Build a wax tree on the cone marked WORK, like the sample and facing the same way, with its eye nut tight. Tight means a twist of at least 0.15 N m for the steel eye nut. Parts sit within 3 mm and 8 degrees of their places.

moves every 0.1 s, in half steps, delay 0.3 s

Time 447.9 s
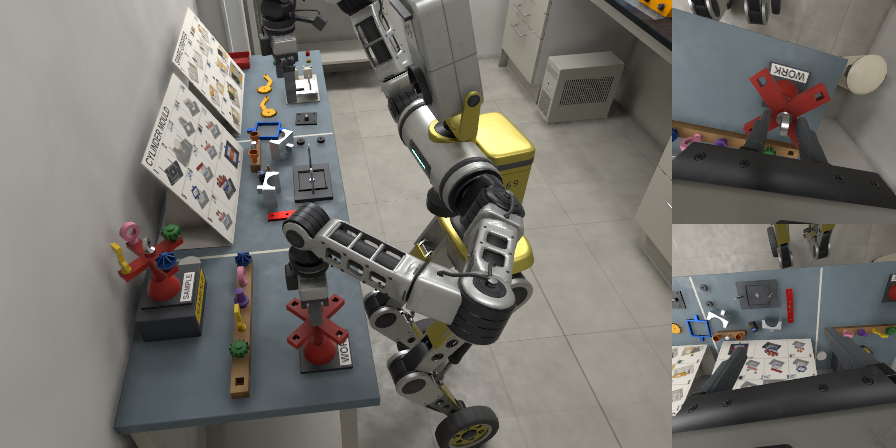C543 R465643517500600500527500404110e505611573 L482699405500600500512500401036e545656371

L500500500500386500500
L500500500500382502500
L500500500500380502500e504490501
L500500500500380500500
L500498500500380500500
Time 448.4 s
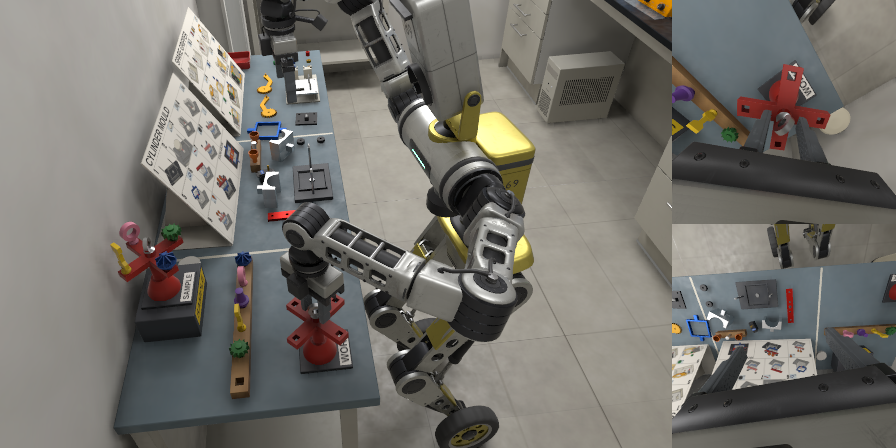C543 R465643517500600500527500404110e505611573 L481699405500600500581500441036e545654372

L500500500500380500500e504490501
L500500500500382502500
L500500500500382502500
L500500500502386502500e504492501
L500500500502412500500
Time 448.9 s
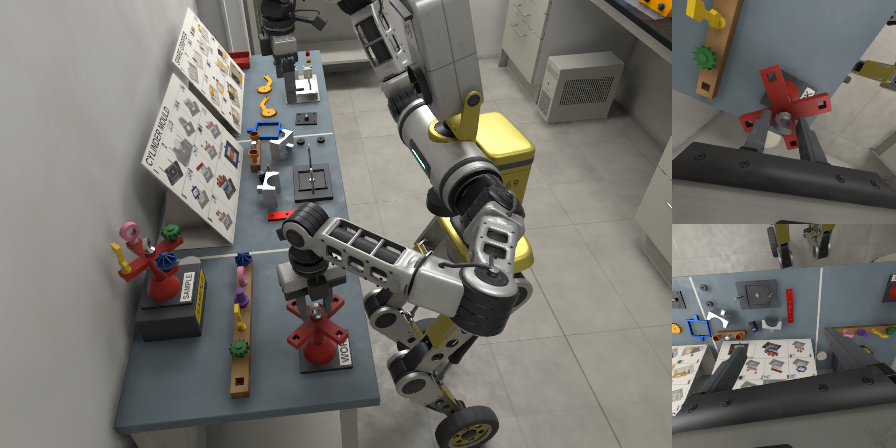C543 R465643517500600500527500404110e505611573 L482699405500600499589500546036e545652372

L500500500500444500464
L500500500500472500500
hold
hold
hold
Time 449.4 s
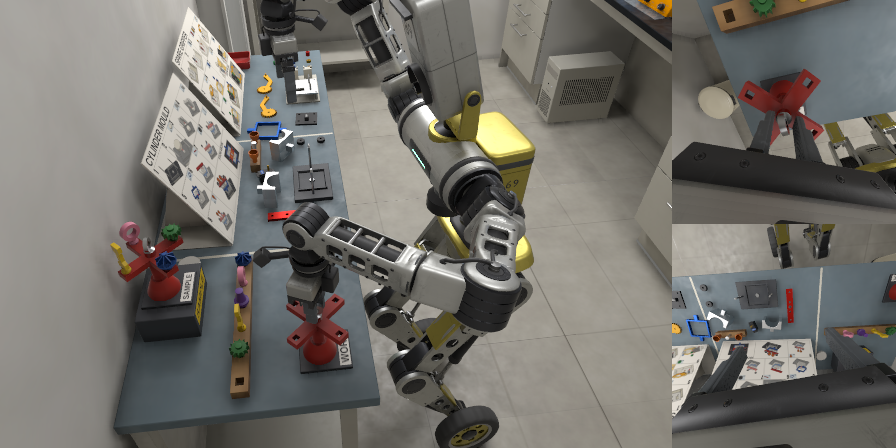C543 R465643517500600500527500404110e505611573 L481699405500600500531500595014e546650372

hold
L502504500500518500500
L502504500500536500500
L500504498498542498500
L500504498498544498500e498496502
L500504498500544498500
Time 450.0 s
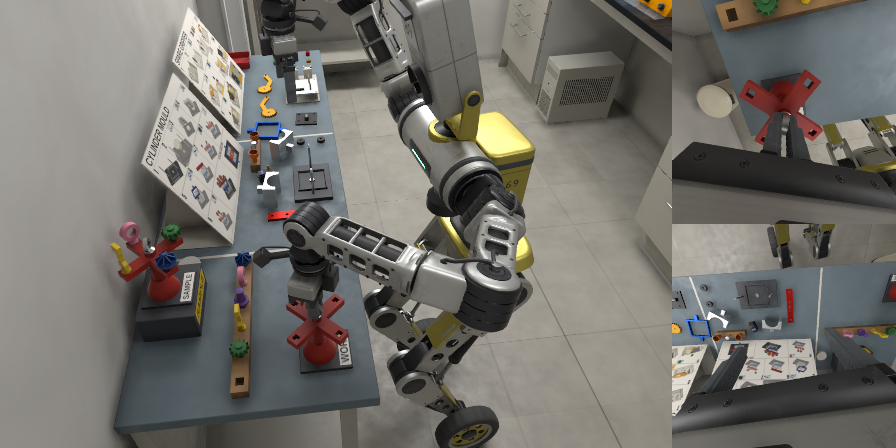C543 R465643517500600500527500404110e505611573 L481699405499600500534500594008e546650372

L502504498500544500500
L502504500498544500500
L500504500498544498500
L500504498498544498500
L500504498500544498500
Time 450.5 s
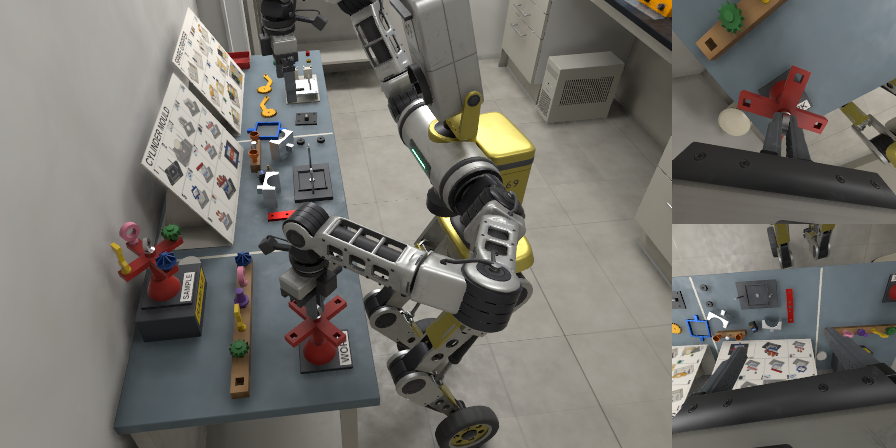C543 R465643517500600500527500404110e505611573 L481699405499600500567500574008e546650372

L502504498500544500500
L500504498498546500500
L500504500498546500500
L500504498498544500500
L500500500500496500500
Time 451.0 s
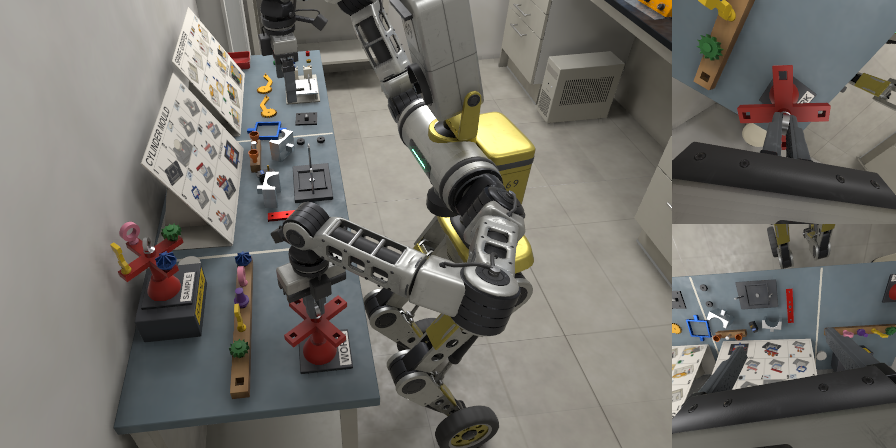C543 R465643517500600500527500404110e505611573 L482699405499600500590500544008e546652372

hold
hold
L500500500500500500500
hold
hold
